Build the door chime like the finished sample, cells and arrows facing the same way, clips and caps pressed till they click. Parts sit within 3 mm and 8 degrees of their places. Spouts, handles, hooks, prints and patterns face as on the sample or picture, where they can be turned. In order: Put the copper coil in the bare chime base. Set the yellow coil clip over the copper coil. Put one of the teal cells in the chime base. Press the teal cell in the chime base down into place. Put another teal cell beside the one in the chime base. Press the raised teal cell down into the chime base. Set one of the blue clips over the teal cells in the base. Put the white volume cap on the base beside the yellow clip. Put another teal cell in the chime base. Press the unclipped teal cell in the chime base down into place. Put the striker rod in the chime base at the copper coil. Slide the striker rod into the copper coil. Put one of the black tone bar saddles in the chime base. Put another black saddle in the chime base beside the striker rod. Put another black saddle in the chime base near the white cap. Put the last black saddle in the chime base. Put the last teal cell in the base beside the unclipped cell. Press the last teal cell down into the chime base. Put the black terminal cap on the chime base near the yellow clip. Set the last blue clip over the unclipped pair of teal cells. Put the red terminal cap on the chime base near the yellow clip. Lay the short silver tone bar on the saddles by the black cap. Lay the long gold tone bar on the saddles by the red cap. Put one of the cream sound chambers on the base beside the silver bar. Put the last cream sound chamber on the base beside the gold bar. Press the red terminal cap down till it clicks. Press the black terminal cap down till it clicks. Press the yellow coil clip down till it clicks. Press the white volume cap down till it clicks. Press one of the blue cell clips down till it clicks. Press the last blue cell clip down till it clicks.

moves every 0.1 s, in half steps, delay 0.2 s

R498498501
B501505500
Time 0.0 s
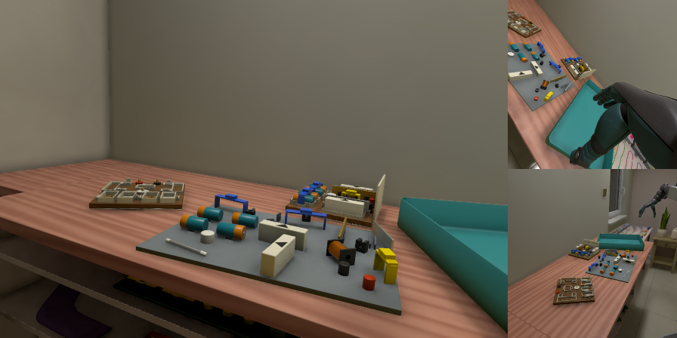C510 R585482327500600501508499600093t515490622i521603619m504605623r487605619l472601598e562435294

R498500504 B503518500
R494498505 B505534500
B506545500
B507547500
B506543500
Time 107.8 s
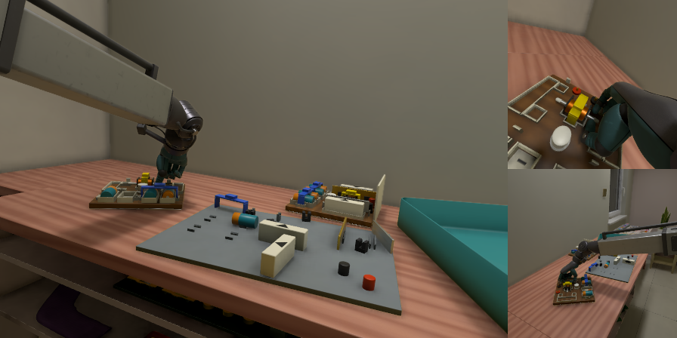C510 R441554465473596496482499598000t518533604i519563604m507534578r492530570l482532562e454500418

R500452500m500501503r500501503
R501454502m500501503r500501503l500501502
R500468500l500501502
R498482501m500501502r500500502
Rm500501502r500500502l501500503
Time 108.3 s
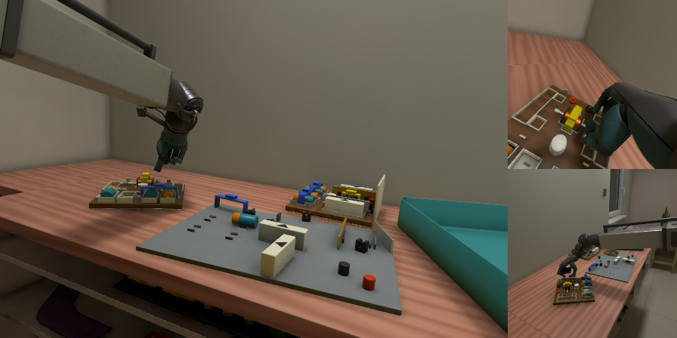C510 R441543465473596496482499598002t518533604i519563604m506536584r492531575l482532567e454491418

R501498502m500500502
Rm500500501l500500501
Rl500500501
Ri500500501
Rt500497504i498504506
Rt500487512i497517514
Rt499472517i497531514
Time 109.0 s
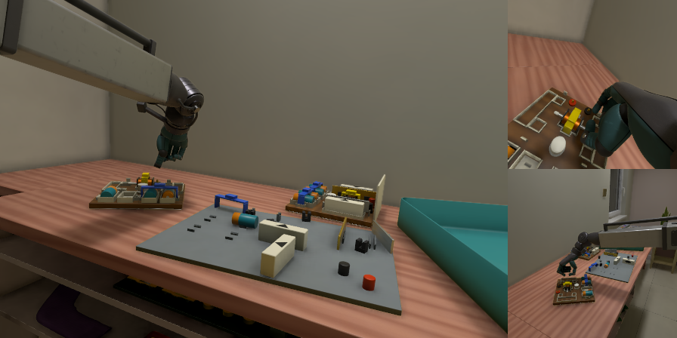C510 R441541465473596496482499598002t518533604i519563604m506536587r492532578l482532570e454489418

Rt500467513i499531507
Rt498472506i500522500
Rt498484500
Ri500504499
Rt499497500
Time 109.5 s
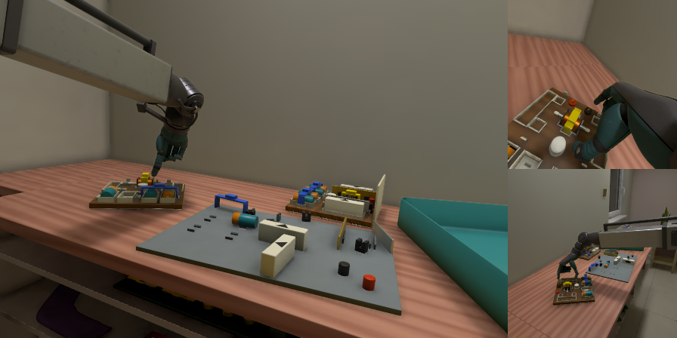C510 R441541465473596496482499598056t517497622i515599620m506536587r492532578l482532571e454489418

Rt499503500i500499500
R505500496499500498500t500507500i500496501
R514500488t500510500i500493502
R536500472500498497500t500510500i500491503
R557500456500498494500t500510500
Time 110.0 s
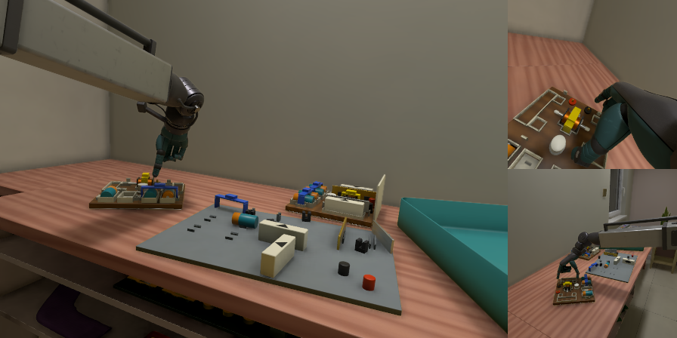C510 R442541465474596495482500598060t515494622i515601619m506536587r492532578l482532571e454489418

R577500439501498492500t500511500i500494501
R588500430502496490500t500510500i500493501
R591500428502496490500t500508500i500492501
R592502426501496492500t500506500i500492501
R591504425501496492500i500491501
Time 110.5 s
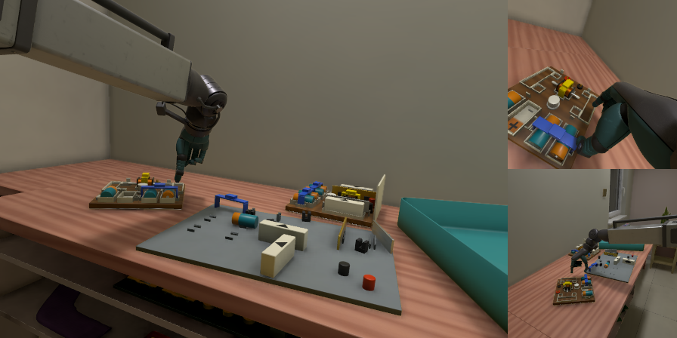C510 R461541450480598497480499598036t515512622i516588622m506536587r492532578l482532571e466488406

R592504426501496489500t500503500i500491500
R592504426501496489500t500504500i500490500
R592506426501496489500t500506500i500491500
R592506426501496492500t500506500i500495500
R592506426501496492500t500506500i500497500
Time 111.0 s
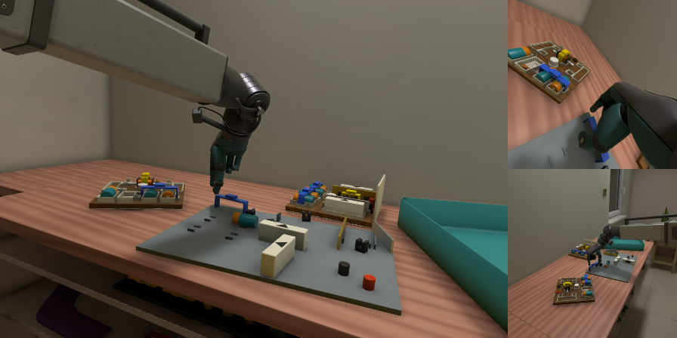C510 R486542430489599498476499597022t515518622i516574623m506536587r492532578l482532571e485488388

R591506428501496489500t500502499i500492499
R588504430501496489500t501514496i502481496m500499496r500499496l501499497
R573504443501496492500t500502500i500501500m500501500r499500500l501500500
R556504458500498494500i499508501m500500501l500500501
R532502476
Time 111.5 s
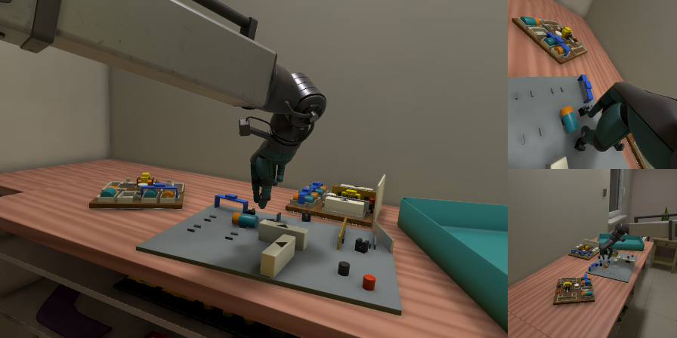C510 R511544410498600500473500596002t516530620i517558621m506536585r492531576l482532569e503489370

R513500491
hold
R498500501
hold
hold
hold
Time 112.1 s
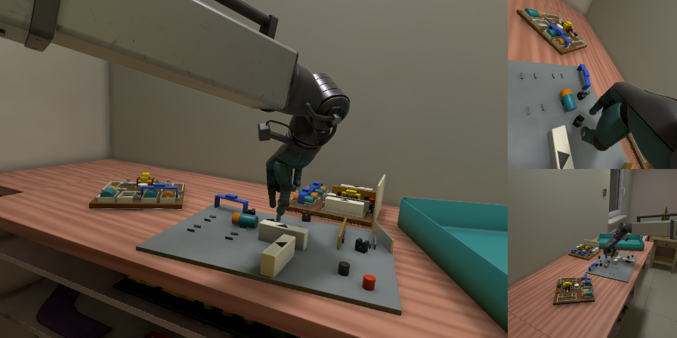C510 R517544405500600500472500596011t515526622i515569623m506536587r491532578l481532570e510489364

hold
R498500504
hold
hold
R498500501
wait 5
R495510504
R492518507
R492526507500500497500
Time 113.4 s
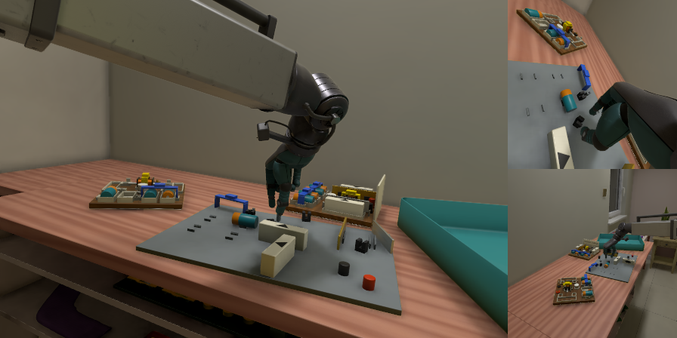C510 R517544405500600500472500596011t515526622i515569623m506536587r491532578l481532570e510489365

R494528505
R495524504
R498518501
R500514500
R500510500
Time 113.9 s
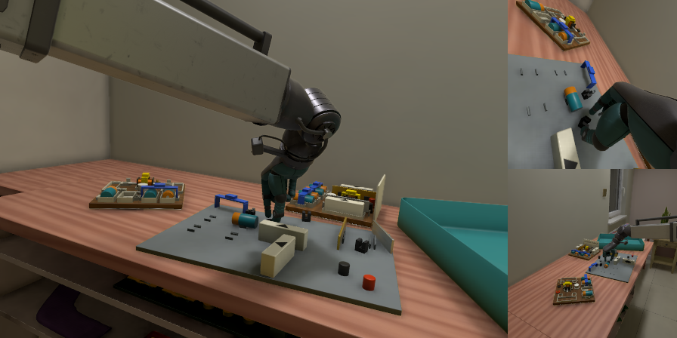C510 R515551406501600500472500596011t515526622i515569623m506536587r491532578l481532570e508494366

hold
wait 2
Rt500504500i500497500
Rt500508500i501493499
Rt500510500i501490499
Rt500505500i501492499
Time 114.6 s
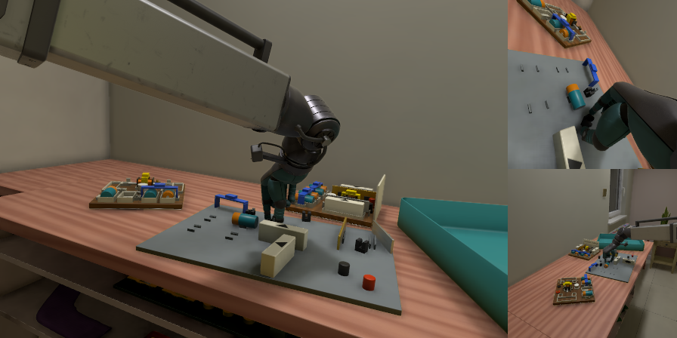C510 R516553406501600500472500596010t515527622i515569623m506536587r491532578l481532570e508496365

Rt500501499i499503500
Rt500505498i500499500m500500498r500499498l501500499
Rt501510496i501494499m500498496r501499496l502499496
Rt501510496i502490498m500498496
R500496503t501512496i502488497m500498496r500499496l502500496
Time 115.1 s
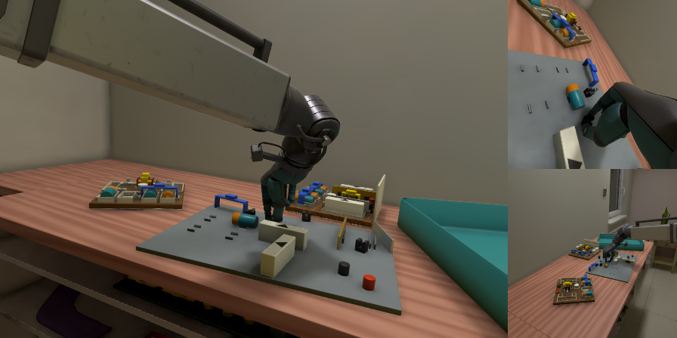C510 R516553406501600500472500596002t515533622i515564623m506536586r491531578l481532570e508496366

R500490503t501511497m500498496r500499496l502500496
R495476504500502500500i501488497m500499496r500499496l501500496
R492456507500506500500m500499496r500499496l501499496
R474454519500518500500t501512496m501499496r500499496l501499496
R452466539500536500500m501499496r500499496
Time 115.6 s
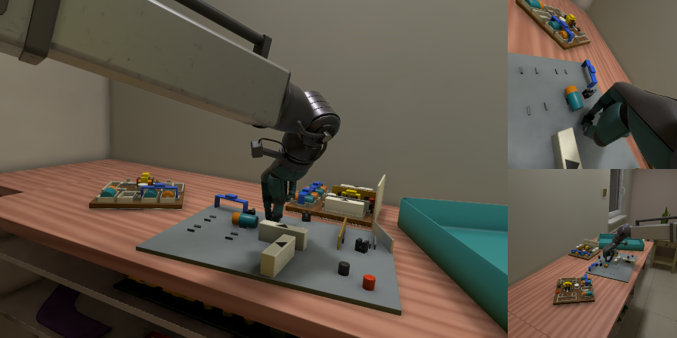C510 R516551406501600500472500596000t515534622i516563622m506533580r492530573l483531564e507494366

R426480558500552500500m500499496r500499496l500500498
R411492571500566500500m500499496r500499496
R400500577499572498500
R397500580499576498500m500500497r500500497l500501499
R400500580502576499500
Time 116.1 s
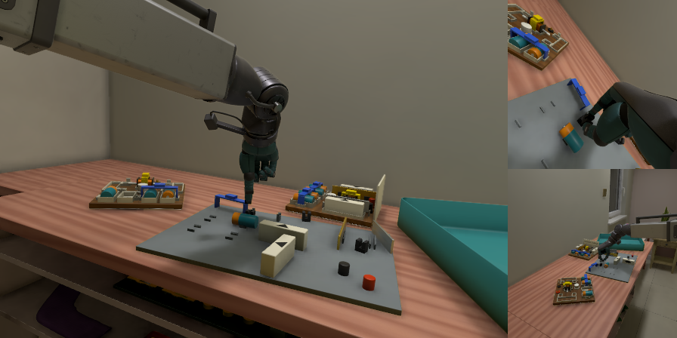C510 R501542418500600499510501599000t515535622i516563622m507532574r492528567l483530558e485487372

R399500581502576499500
R397500583502576499500m500501498r500501498
R400498583502576499500
R403498580502574499500
R408500577500572500500
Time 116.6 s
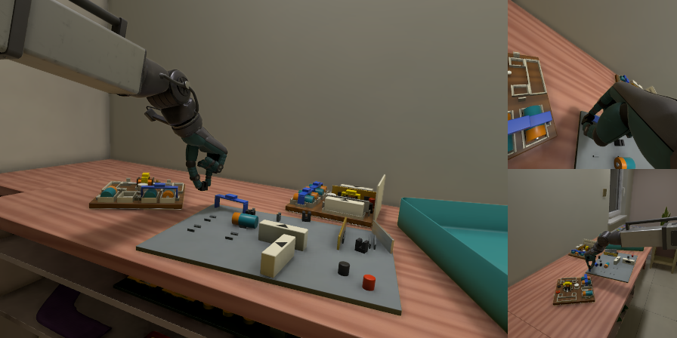C510 R473542439499600499572501570000t515535622i516563622m507532571r492528565l483531557e446487395

R423500564500562500500
R444502545500544500500
R467506526500526500500
R488512510
R498512501
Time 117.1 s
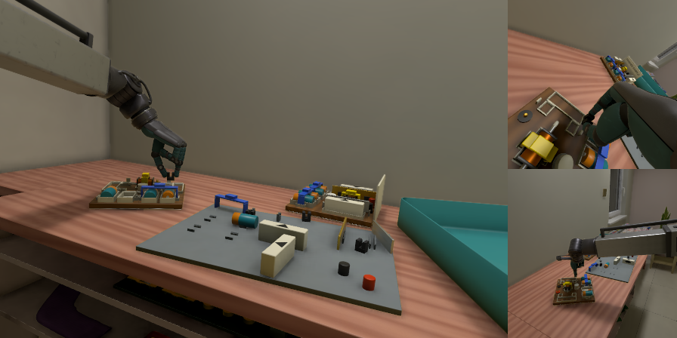C510 R450542457499600500598501518000t515535622i516563622m507533570r492529564l483531557e420487424

hold
R501502502
hold
hold
hold
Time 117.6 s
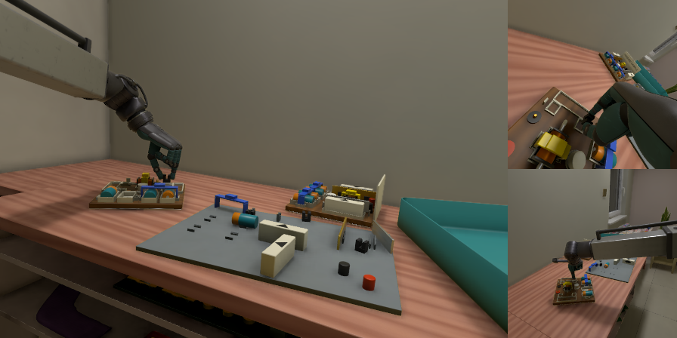C510 R449544458499600500599501514000t515535622i516563622m507533570r492529564l483531557e418489426

R502500499
R503500497
hold
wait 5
R500506500
R500514500
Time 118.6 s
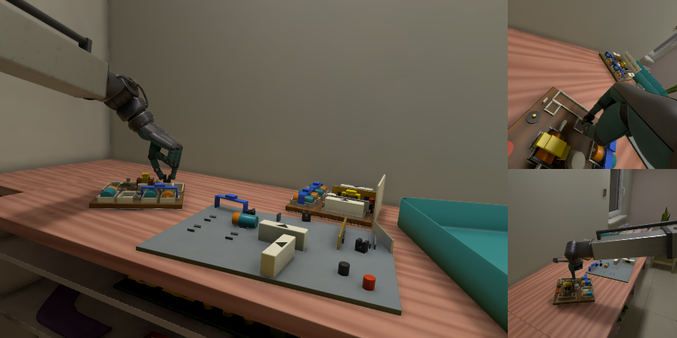C510 R449544458499600500599501514000t515535622i516563622m507533570r492529564l483531557e419489426

R500520500501498502500
R500524500
R500520500
R500516500
R500512500
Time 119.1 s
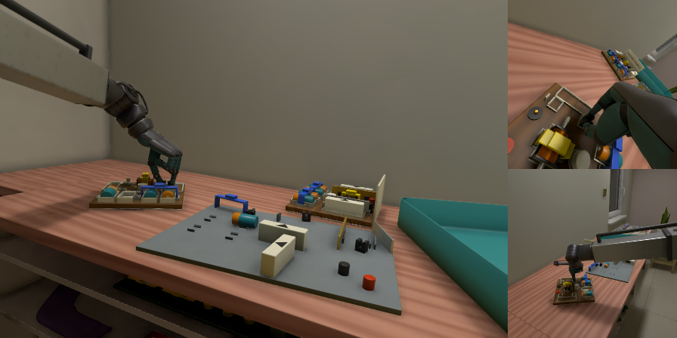C510 R449549457499600500599501515000t515535622i516563622m507533570r492529564l483531557e419492425

R500510500
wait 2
R501502502t502509497i501491498
Rt500503499i500497499
R503500500t500499500i500501500r500500501
R504500502r500500501
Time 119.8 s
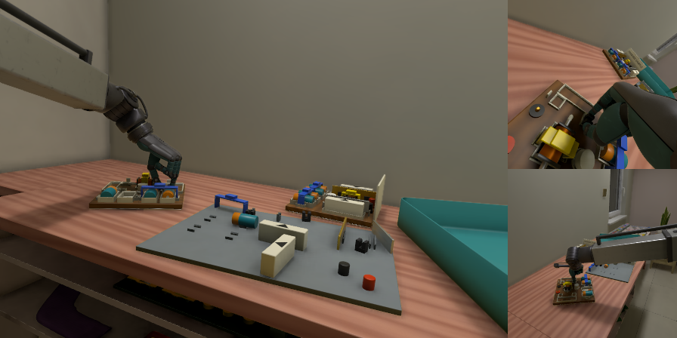C510 R449551457499600500599501515000t515534622i516563622m507533570r492529564l483531557e419495425

Ri500501500r500500499
Rt500500499i500501500r500500499
Rt500498499i500503500
R503500500
R503494500t501498500i500501500
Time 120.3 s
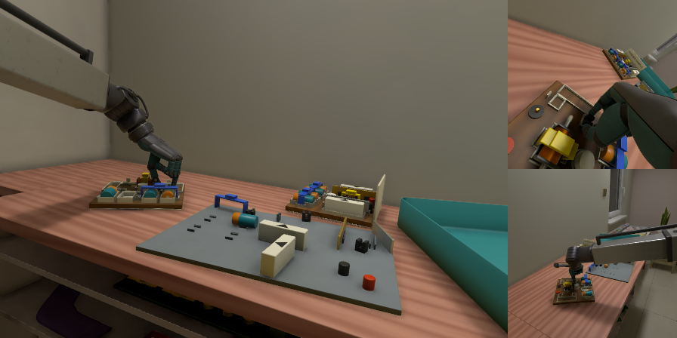C510 R449551457499600500599501515002t515532622i516564622m507533570r493529565l483531557e419495426

R502486499i500499500
R504470499t500498500m500500503r500500503l500500502
R512458495t500496501i500501501m500501510r499500503l500500508
R534460487500502500500i500502501m500501507r499501509l500500505
R559472476500504500500i499502500m499503510l500501508
